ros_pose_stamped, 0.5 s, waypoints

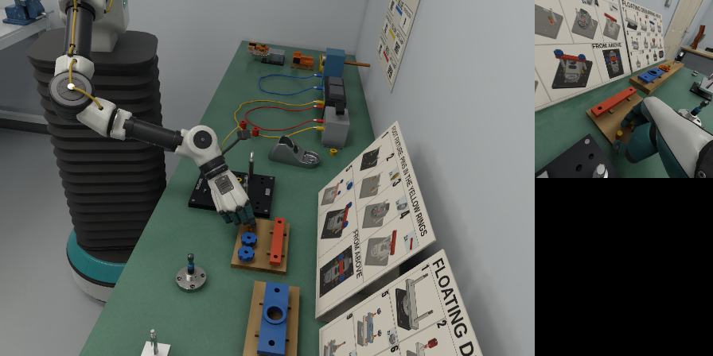R 409 -640 853, 44 4 -90, 20 -98 5, 15, tips 15 25 124, 15 68 126, 6 43 75, -10 40 66, -22 39 59. Base. Camera 272 -1353 1511, 19 79 -59, 98 -16 10
pose: {position: {x: 0.4091, y: -0.6396, z: 0.8532}, orientation: {x: 0.968, y: 0.103, z: 0.227, w: 0.003}}
gripper: {position: 0.0153}
thumb: {thumb_x: 0.0146, thumb_y: 0.0254, thumb_z: 0.1243}
index: {index_x: 0.0149, index_y: 0.0680, index_z: 0.1256}
middle: {middle_x: 0.0064, middle_y: 0.0434, middle_z: 0.0746}
ring: {ring_x: -0.0102, ring_y: 0.0404, ring_z: 0.0658}
little: {little_x: -0.0216, little_y: 0.0392, little_z: 0.0595}
base: {forward: 0.0000, left: 0.0000, turn_left: 0.000}

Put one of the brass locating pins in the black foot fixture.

pose: {position: {x: 0.4105, y: -0.6392, z: 0.8514}, orientation: {x: 0.968, y: 0.102, z: 0.228, w: 0.005}}
gripper: {position: 0.0075}
thumb: {thumb_x: 0.0146, thumb_y: 0.0304, thumb_z: 0.1243}
index: {index_x: 0.0149, index_y: 0.0620, index_z: 0.1256}
middle: {middle_x: 0.0064, middle_y: 0.0433, middle_z: 0.0746}
ring: {ring_x: -0.0103, ring_y: 0.0404, ring_z: 0.0658}
little: {little_x: -0.0214, little_y: 0.0392, little_z: 0.0595}
base: {forward: 0.0000, left: 0.0001, turn_left: 0.000}
